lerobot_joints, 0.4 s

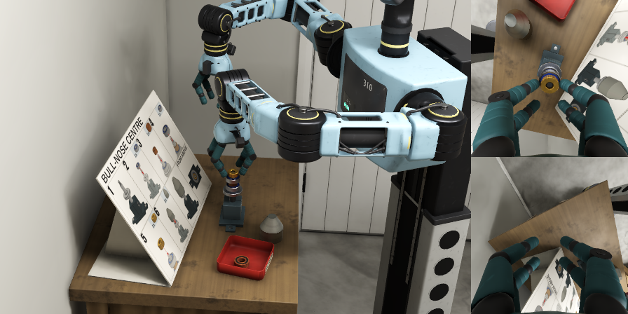R joints 73 97 -65 128 -84 95 81, 341 -375 201, 0 0 -100, -66 75 0, 31, tips 18 -23 131, 19 24 131, -19 24 131, -19 -24 131. L joints 91 -8 -95 80 -88 85 82, 377 -136 137, 0 0 -100, 99 -10 0, 29, tips 19 22 131, 19 -23 131, -19 -23 131, -19 22 131. Torso joints 752. Base. Camera 895 1344 1108, -29 -81 -52, -95 33 2
{"right_j1.pos": 72.8, "right_j2.pos": 96.6, "right_j3.pos": -65.1, "right_j4.pos": 128.3, "right_j5.pos": -83.7, "right_j6.pos": 94.9, "right_j7.pos": 81.4, "right_grip.pos": 28, "right_thumb_x.pos": 18.4, "right_thumb_y.pos": -23.3, "right_thumb_z.pos": 130.8, "right_index_x.pos": 18.6, "right_index_y.pos": 23.8, "right_index_z.pos": 131.0, "right_middle_x.pos": -18.6, "right_middle_y.pos": 23.9, "right_middle_z.pos": 131.2, "right_ring_x.pos": -18.6, "right_ring_y.pos": -23.7, "right_ring_z.pos": 131.2, "left_j1.pos": 91.4, "left_j2.pos": -8.4, "left_j3.pos": -95.1, "left_j4.pos": 79.8, "left_j5.pos": -87.6, "left_j6.pos": 84.9, "left_j7.pos": 82.1, "left_grip.pos": 26, "left_thumb_x.pos": 18.9, "left_thumb_y.pos": 22.4, "left_thumb_z.pos": 131.2, "left_index_x.pos": 18.6, "left_index_y.pos": -22.7, "left_index_z.pos": 131.1, "left_middle_x.pos": -18.6, "left_middle_y.pos": -22.7, "left_middle_z.pos": 130.9, "left_ring_x.pos": -18.6, "left_ring_y.pos": 22.2, "left_ring_z.pos": 131.0, "t1.pos": 751.8, "forward.pos": 0.0, "left.pos": 0.0, "turn_left.pos": 0.0}

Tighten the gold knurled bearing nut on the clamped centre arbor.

{"right_j1.pos": 72.8, "right_j2.pos": 96.6, "right_j3.pos": -65.1, "right_j4.pos": 128.3, "right_j5.pos": -83.6, "right_j6.pos": 94.9, "right_j7.pos": 81.4, "right_grip.pos": 28, "right_thumb_x.pos": 18.5, "right_thumb_y.pos": -23.6, "right_thumb_z.pos": 131.1, "right_index_x.pos": 18.6, "right_index_y.pos": 23.7, "right_index_z.pos": 131.1, "right_middle_x.pos": -18.6, "right_middle_y.pos": 23.8, "right_middle_z.pos": 131.3, "right_ring_x.pos": -18.6, "right_ring_y.pos": -23.6, "right_ring_z.pos": 131.3, "left_j1.pos": 92.1, "left_j2.pos": -7.4, "left_j3.pos": -96.0, "left_j4.pos": 78.0, "left_j5.pos": -86.7, "left_j6.pos": 84.4, "left_j7.pos": 142.7, "left_grip.pos": 26, "left_thumb_x.pos": 18.9, "left_thumb_y.pos": 22.4, "left_thumb_z.pos": 131.2, "left_index_x.pos": 18.6, "left_index_y.pos": -21.9, "left_index_z.pos": 131.0, "left_middle_x.pos": -18.6, "left_middle_y.pos": -21.9, "left_middle_z.pos": 130.4, "left_ring_x.pos": -18.6, "left_ring_y.pos": 21.9, "left_ring_z.pos": 130.5, "t1.pos": 751.8, "forward.pos": -0.2, "left.pos": 0.1, "turn_left.pos": 0.0}
